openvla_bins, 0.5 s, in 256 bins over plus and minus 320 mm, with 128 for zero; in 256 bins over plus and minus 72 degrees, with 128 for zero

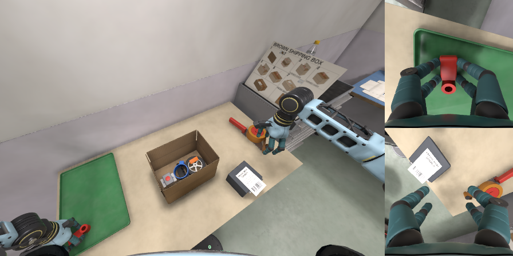R 308 62 590, 0 65 76, 0 -76 65, 69, tips 19 -43 131, 19 42 131, -19 43 131, -19 -43 131. L -466 431 566, 0 65 76, -68 -55 47, 26, tips 19 20 130, 19 -22 131, -19 -21 131, -19 21 131. Base. Head 0 50. Camera 731, 0 -65 -76

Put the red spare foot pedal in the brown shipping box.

128 128 128 128 128 128 159 128 128 128 128 128 128 128 128 128 128 128 128 128 122 121 128 128 128 23 128 126 127 128 131 125 128 131 125 128 125 125 128 128 128 128 128
